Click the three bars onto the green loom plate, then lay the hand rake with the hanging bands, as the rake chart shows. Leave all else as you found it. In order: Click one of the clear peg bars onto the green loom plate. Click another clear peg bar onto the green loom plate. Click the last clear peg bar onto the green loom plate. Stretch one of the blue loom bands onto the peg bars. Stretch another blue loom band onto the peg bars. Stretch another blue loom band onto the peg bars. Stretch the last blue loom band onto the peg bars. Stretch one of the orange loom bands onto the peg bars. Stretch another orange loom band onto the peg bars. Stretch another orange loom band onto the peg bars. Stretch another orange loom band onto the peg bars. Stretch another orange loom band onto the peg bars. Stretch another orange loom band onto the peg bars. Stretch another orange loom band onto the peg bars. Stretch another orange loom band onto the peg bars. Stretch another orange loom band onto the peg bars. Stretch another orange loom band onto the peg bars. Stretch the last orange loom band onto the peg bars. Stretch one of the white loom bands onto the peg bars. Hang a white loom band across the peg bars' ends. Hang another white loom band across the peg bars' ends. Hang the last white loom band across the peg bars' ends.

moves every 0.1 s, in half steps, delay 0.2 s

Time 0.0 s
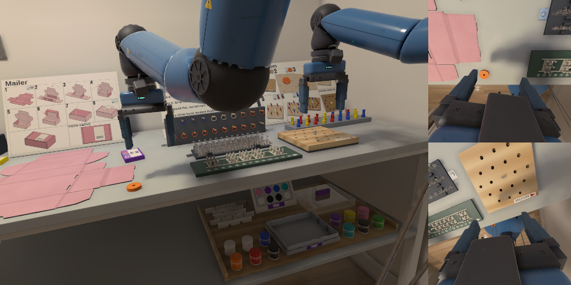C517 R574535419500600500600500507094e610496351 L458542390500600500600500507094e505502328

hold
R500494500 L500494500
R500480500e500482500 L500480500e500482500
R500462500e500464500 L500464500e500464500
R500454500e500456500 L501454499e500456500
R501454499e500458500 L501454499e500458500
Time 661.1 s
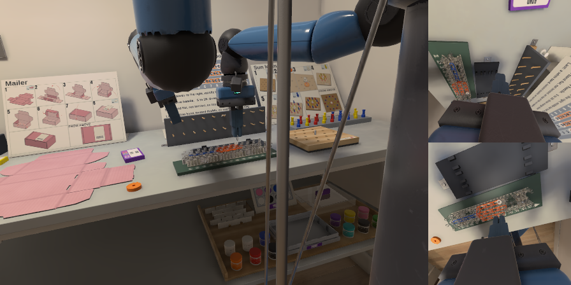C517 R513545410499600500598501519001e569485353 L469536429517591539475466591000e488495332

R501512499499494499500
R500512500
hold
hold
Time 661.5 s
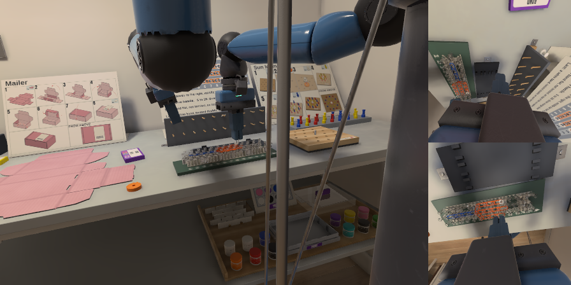C517 R513548409500600499596500529001e569485353 L469536429517591539475466591000e489495332

R500500500
hold
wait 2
R500506500
R500514500
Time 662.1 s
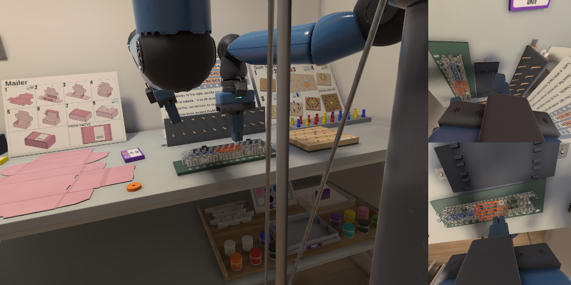C517 R513548409500600500596500529001e569485353 L469536429517591539475466591000e489495332

R500514500503500500500
R503512500
R504510502500500500500
R507508502
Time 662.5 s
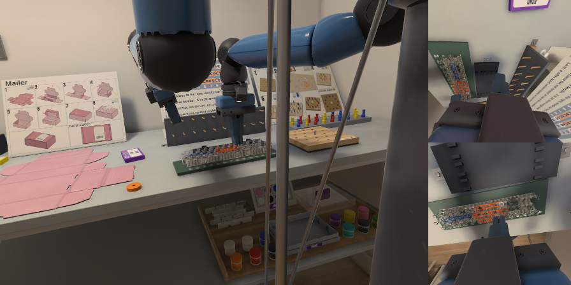C517 R513551410500600501596500529001e569485353 L469536429517591539475466591000e489495332

R508504503
R511502503
R511500503
R511500503
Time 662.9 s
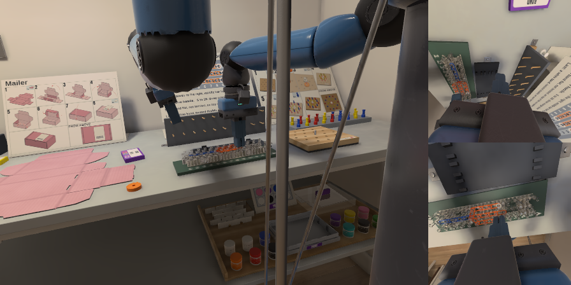C517 R514553410500600500596500529001e570485353 L469536429517591539475466591000e488495332

R513498505
R513498505500500500496
R511500503500496500500
R511500500500490500500
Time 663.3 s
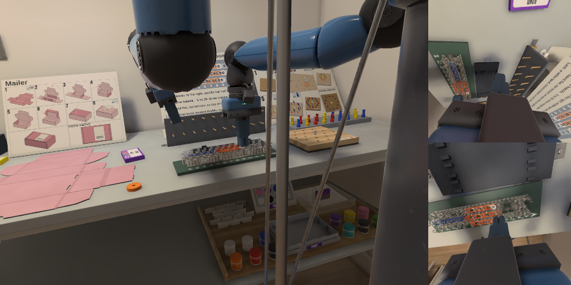C517 R517553411500600500596500529001e571486353 L469536429517591539475466591000e488495332

R511500498500476500509
R510500493500462500500
R507500490500450500500
R505500490501442499500
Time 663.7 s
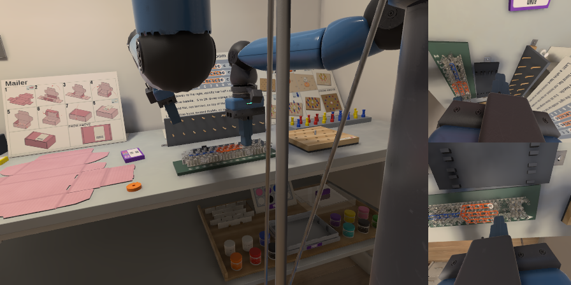C517 R519553411500600500591500542000e573487352 L469536429517591539475466591000e488495332

R502500490501440499500
R500498489500440500500
R500498489499440499500
R498500489499440499500
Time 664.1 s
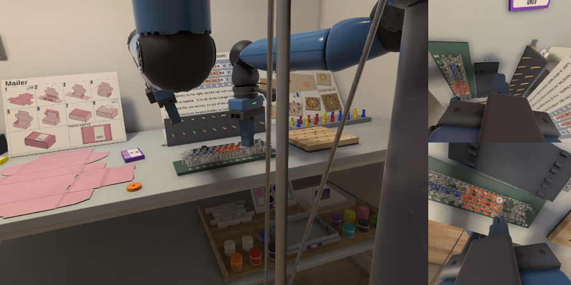C517 R520553409500600501569500573001e574488350 L469536429517591539475466591000e488495332

R495500488500440500500
R492500488500440500500
R491500490500440500500
R492498491500440500500
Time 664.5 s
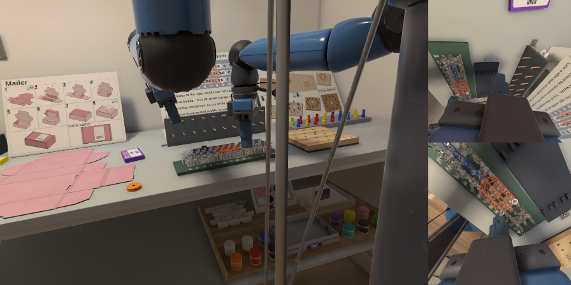C517 R519553407499600500523500597002e574488349 L469536429517591539475466591000e488495332

R492498491500444500500
R490500493500452500500
R492500494499470499500
R496498496
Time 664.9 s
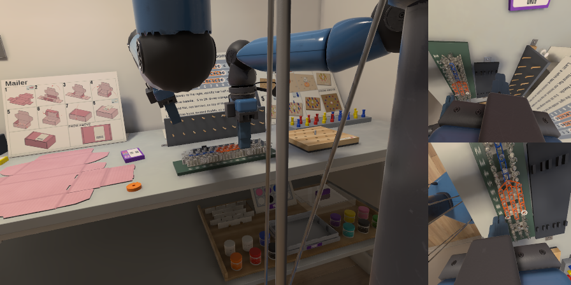C517 R517553405499600500480499598002e574488349 L469536429517591539475466591000e489495332

hold
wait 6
R500500503
R497498508
R497498511
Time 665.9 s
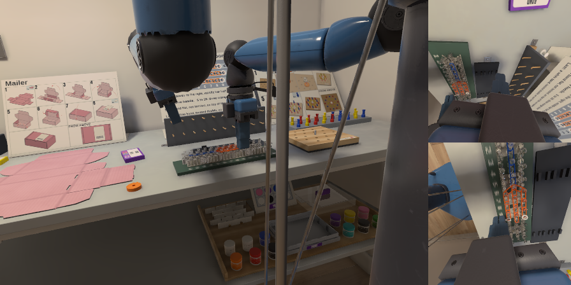C517 R516553405500600500471500596002e573488349 L469536429517591539475466591000e488495332

R497498511
R497498511
R495500513
R495500513
